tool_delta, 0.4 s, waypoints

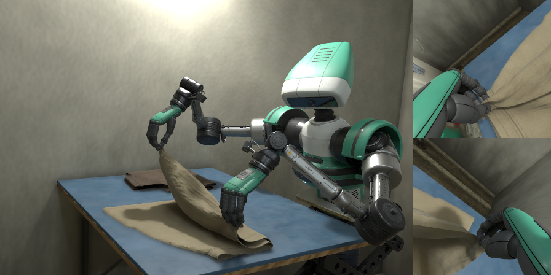R -130 264 1459, -1 100 0, -85 -1 -52, 0, tips 18 57 119, 21 66 125, 4 58 124, -12 60 121, -27 62 110. L 90 381 1111, 0 100 0, 87 0 50, 0, tips 17 -42 125, 23 -60 125, 2 -55 125, -12 -51 121, -27 -53 109. Base. Camera 1270, 1 15 99, 100 -5 0

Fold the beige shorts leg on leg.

R500524518497500502500t501519487i499485495m500494497r500500500l500500500 L500495507503500499499t503465480i497520492m502511495r500500500l500500500 B500500500
